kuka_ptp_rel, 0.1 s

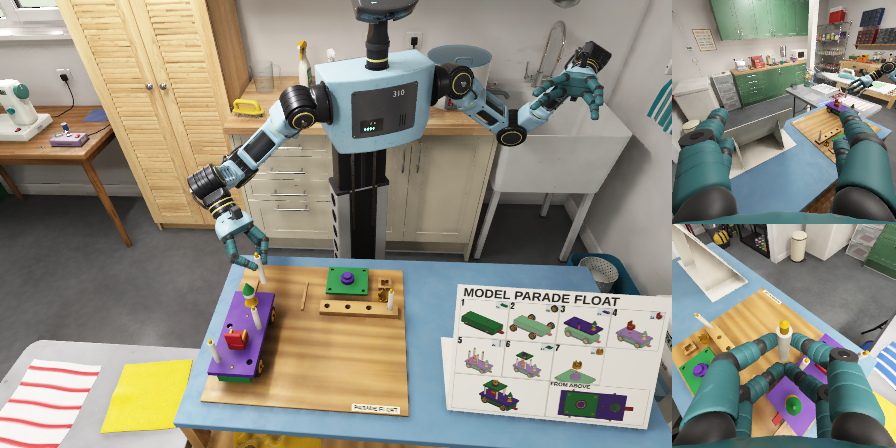R joints -21 41 47 119 79 -79 61, 433 -442 262, 70 30 -65, 39 -92 -1, 9, tips 19 -12 131, 19 13 131, -19 5 130, -19 -6 130. L joints 11 45 47 117 -66 89 -120, 402 338 501, 59 -79 -16, -80 -59 -7, 112, tips 19 66 131, 19 -66 131, -19 -66 131, -19 66 131. Torso joints 839. Base. Camera 1113 -428 945, -72 19 -66, 29 95 -4

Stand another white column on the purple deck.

R: PTP_REL {A1 -0.24, A2 -0.04, A3 -0.02, A4 -4.05, A5 -0.14, A6 1.69, A7 -3.02}
R: GRIP(0.0)
